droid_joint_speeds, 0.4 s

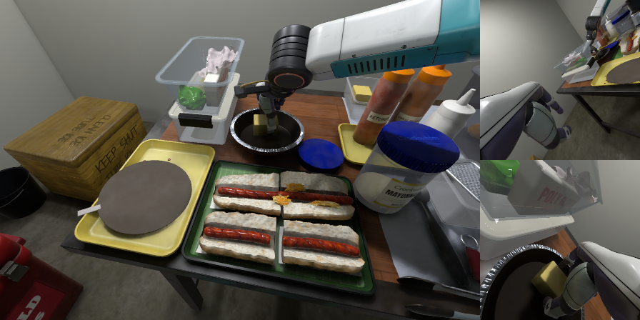R joints 119 18 -116 95 64 -54 70, 636 30 819, 8 -8 -99, 94 34 4, 38, tips 15 7 122, 15 86 123, 6 34 81, -9 30 73, -17 31 63. L joints 124 112 -95 96 -52 69 127, 398 537 923, 30 -20 -93, -77 52 -36, 10, tips 15 -27 122, 15 -68 123, 6 -36 87, -9 -31 78, -19 -32 70. Torso joints 226. Camera 175 15 1132, 69 13 -71, 18 -98 0

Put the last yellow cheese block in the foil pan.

[0.02, 0.00, 0.01, 0.00, 0.02, -0.01, -0.02, 0.60, 0.000, 0.000, 0.000, 0.000, 0.000, 0.000, 0.001, 0.002, 0.003, 0.001, 0.002, 0.011, -0.001, 0.004, 0.010, 0.00, 0.00, 0.00, 0.00, 0.00, 0.00, 0.00, 0.89, 0.000, 0.000, 0.000, 0.000, 0.000, 0.000, 0.000, 0.000, 0.000, 0.000, 0.000, 0.000, 0.000, 0.000, 0.000, 0.000]
